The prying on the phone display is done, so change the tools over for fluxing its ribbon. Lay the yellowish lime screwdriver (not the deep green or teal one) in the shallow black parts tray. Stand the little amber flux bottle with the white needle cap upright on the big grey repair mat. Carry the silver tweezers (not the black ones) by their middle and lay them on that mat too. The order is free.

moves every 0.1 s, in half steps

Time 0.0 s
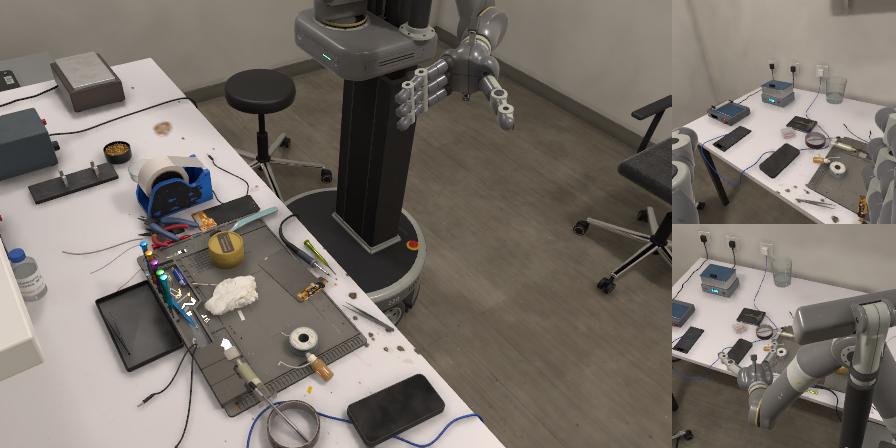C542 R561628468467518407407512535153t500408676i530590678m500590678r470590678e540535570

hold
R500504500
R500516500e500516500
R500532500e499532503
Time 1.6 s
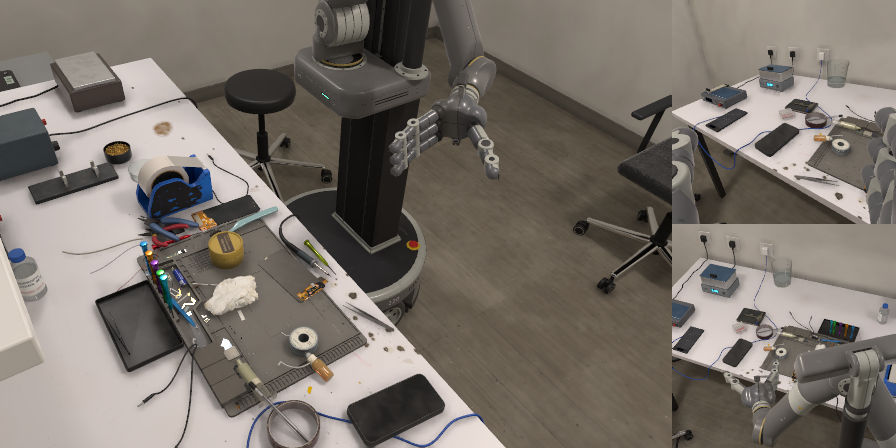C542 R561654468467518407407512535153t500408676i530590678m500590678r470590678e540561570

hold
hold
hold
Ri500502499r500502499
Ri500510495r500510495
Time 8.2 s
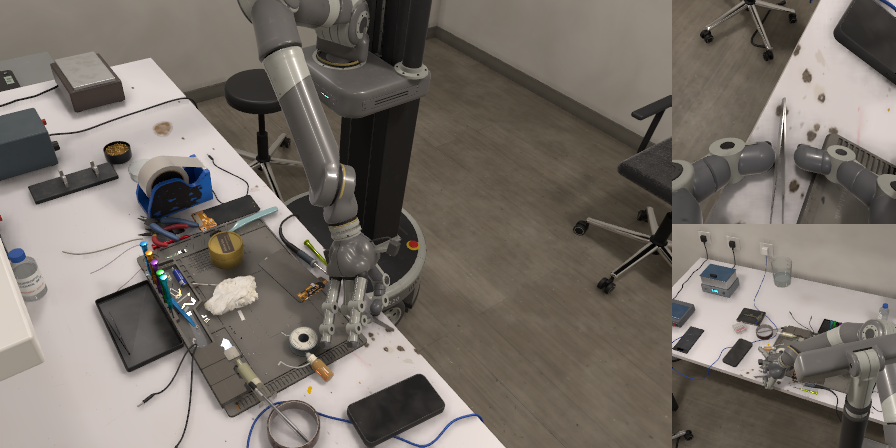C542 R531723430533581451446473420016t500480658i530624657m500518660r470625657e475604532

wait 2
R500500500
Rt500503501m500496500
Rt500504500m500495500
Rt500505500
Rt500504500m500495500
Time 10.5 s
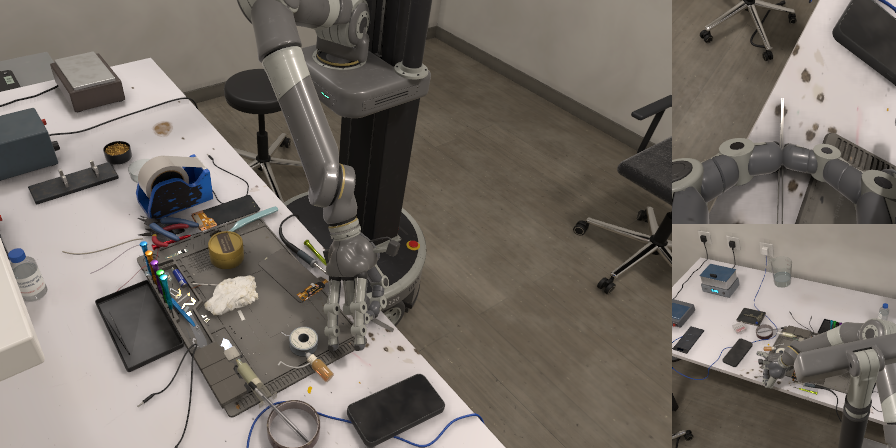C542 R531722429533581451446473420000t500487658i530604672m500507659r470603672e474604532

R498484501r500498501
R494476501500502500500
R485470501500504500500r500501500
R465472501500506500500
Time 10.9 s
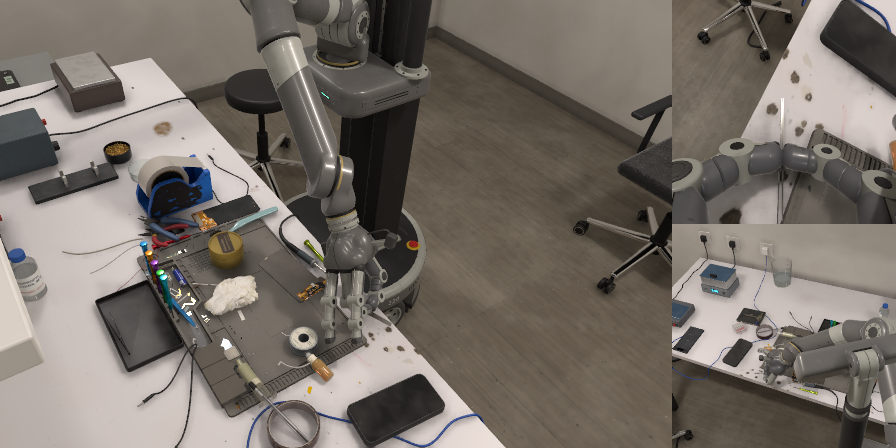C542 R528717429532581450444473421000t500487658i530603673m500507659r470603672e474601534

R445478500500510500500
R426484498500514500500
R413492499500516500500
R411500500500518500500
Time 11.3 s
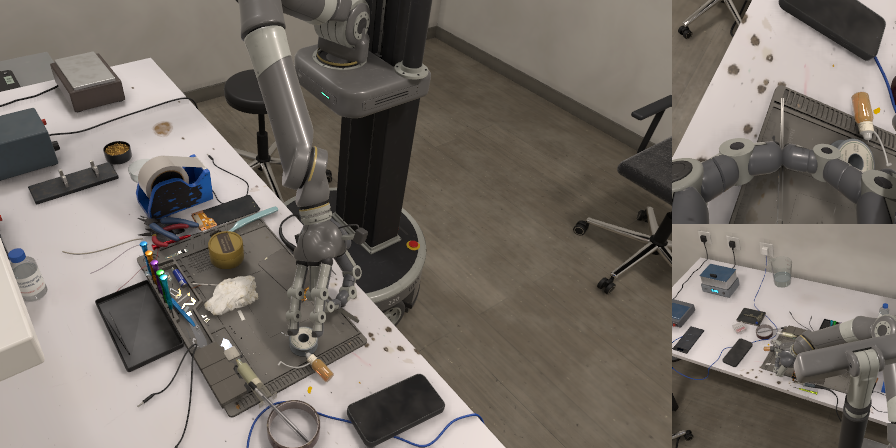C542 R511714429526581447436473428000t500487658i530603673m500507659r470603673e469598539

R418504499500516500500
R437510499500512500500
R455518499500508500500
R476520500500506500500
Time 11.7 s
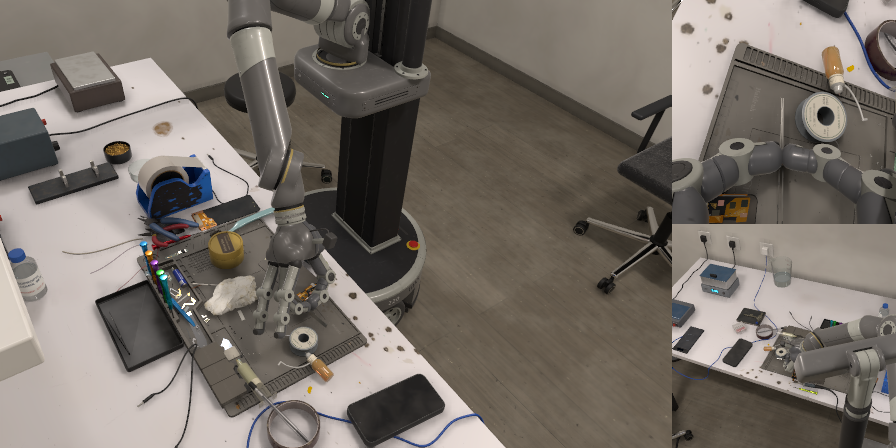C542 R499717429522581445431474433000t500487658i530603673m500507659r470603673e465599541

R492520502
hold
R500504500
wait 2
R500502500
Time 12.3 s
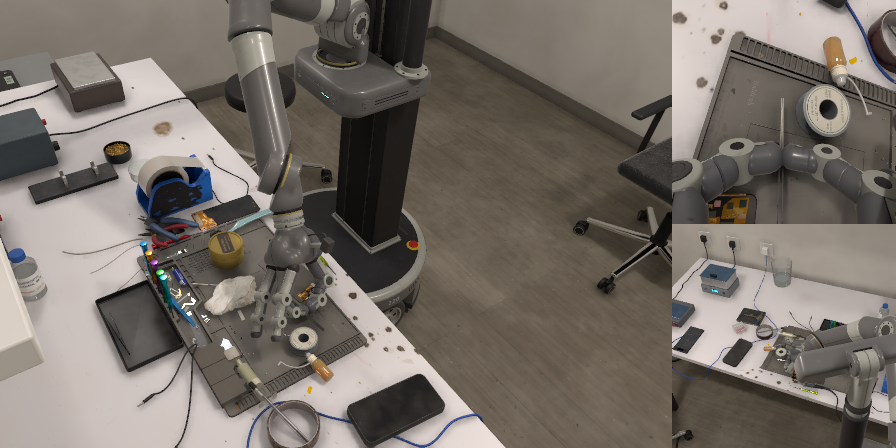C542 R498719429521581445430474434000t500487658i530603673m500507659r470603673e465600540

R500506500
R500508500
R500510500
hold
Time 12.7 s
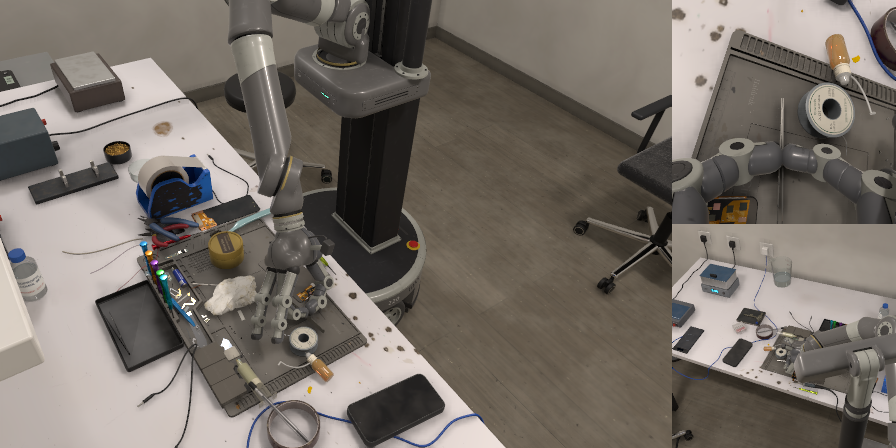C542 R498721429521581445430473434000t500487658i530603673m500507659r470603673e465601539

R500504500
hold
hold
hold
Rt500501500i500511493m500500499r500510493
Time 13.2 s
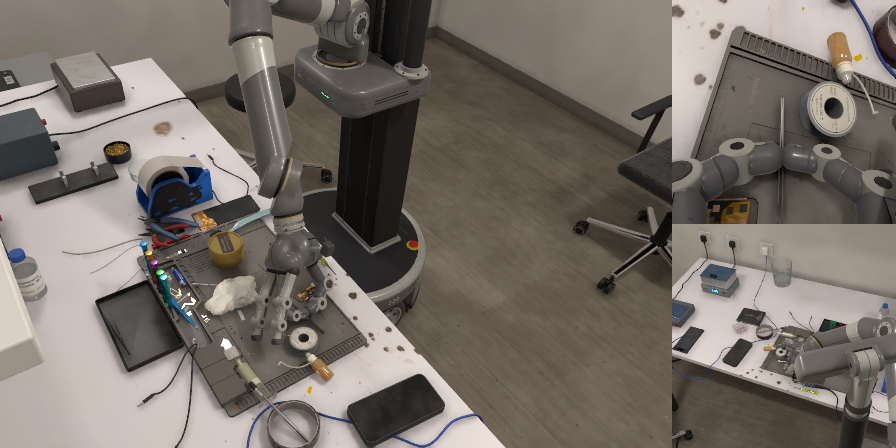C542 R498722429521581445430473434000t500487658i530603673m500507660r470603672e465601539

Rt500499500i500516489m500502500r500516489
Rt500492501i500516489m500510500r500516489
Ri500512491m500510500r500511492
Rt500494500i500507494r500507494
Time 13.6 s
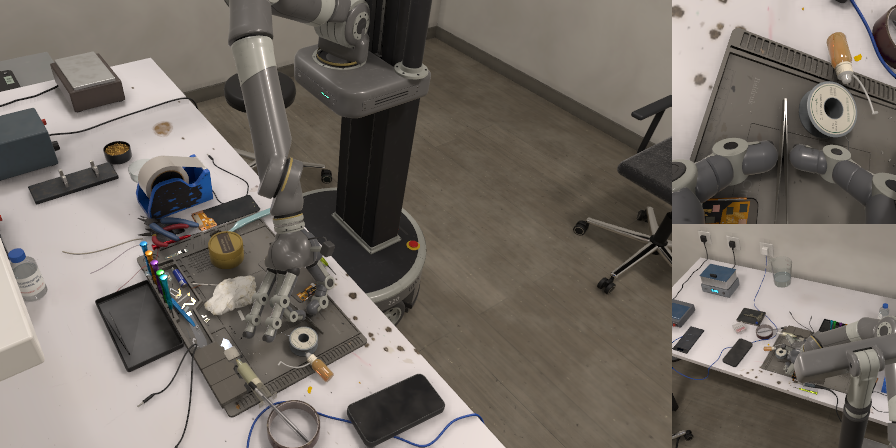C542 R498722429521581445430473434012t500481658i530621660m500516660r470620661e465601539

Ri500504496m500503501r500505496
R498500501i500503498
hold
hold
R500500500
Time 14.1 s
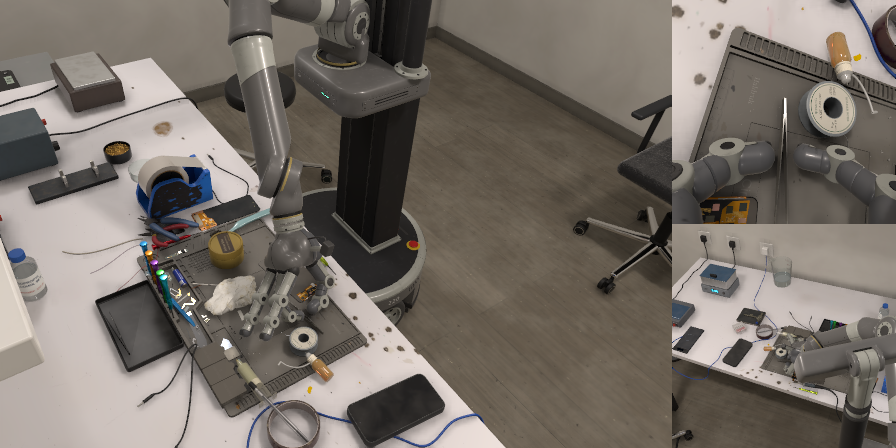C542 R498721429521581445430474434015t500480658i530625657m500518660r470625657e465601539

hold
R500498500
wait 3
R501490502
R500478504
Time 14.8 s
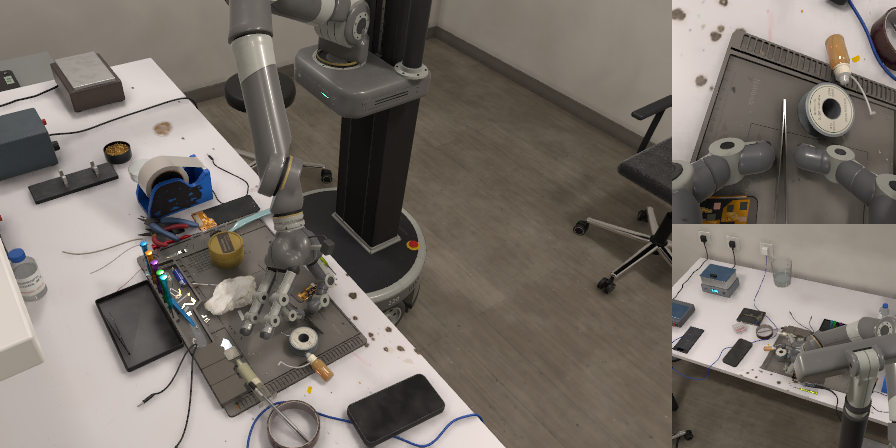C542 R498720429521581445430473434015t500480658i530625657m500518660r470625657e465601540

R500470518
R502468537501502502500t500497500m500503500
R504470560501504502500
R507474581502506499500t500498500
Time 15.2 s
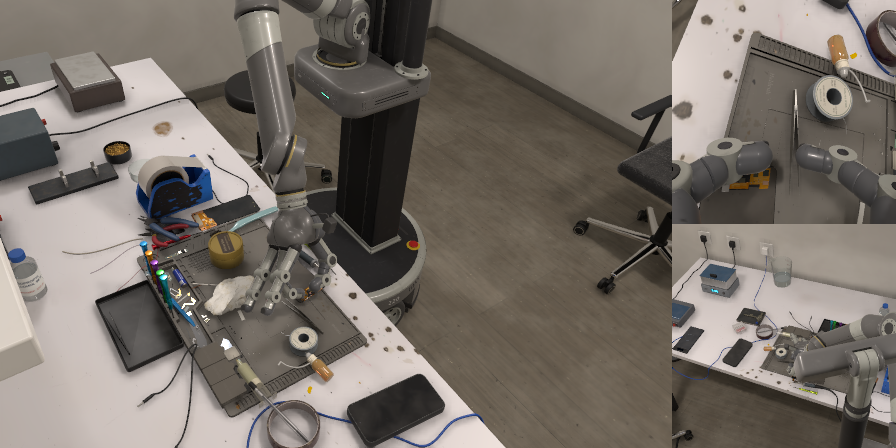C542 R499713439519581445428473436020t500478658i530625657m500520661r470625657e468591545

R505482595502508499500
R505488604503508501500
R507490607503506501500
R505490608502506499500
